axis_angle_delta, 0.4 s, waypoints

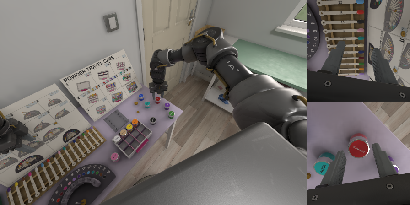R 600 -274 56, 0 0 -100, -21 -98 0, 46. L 479 363 181, 0 0 -100, 99 16 0, 46. Base. Camera 119 -30 674, 57 -25 -78, -41 -91 0

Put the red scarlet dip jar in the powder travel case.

right position: 0.0 0.0 -2.1; rotation: 0.99 -0.15 -0.05 0.3; gripper: 2.8
left position: 0.0 0.0 0.0
base: 0.0 0.0 0.0
